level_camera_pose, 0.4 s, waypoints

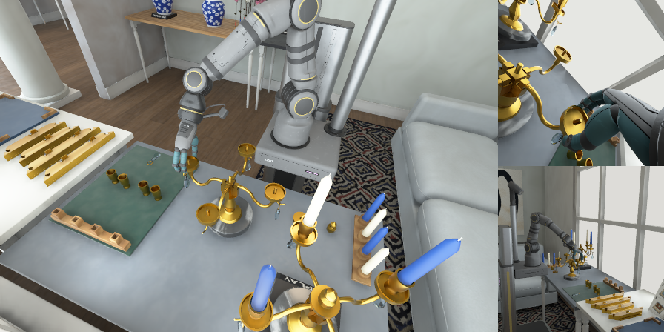R -139 463 476, -1 100 0, -35 0 -94, 49, tips 13 10 104, 20 71 105, 5 71 105. Base. Camera 656, 5 70 71, 100 -7 0
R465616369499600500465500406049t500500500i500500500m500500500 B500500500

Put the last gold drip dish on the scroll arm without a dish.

R465616369499600500465500406034t500503499i500498500m500498499
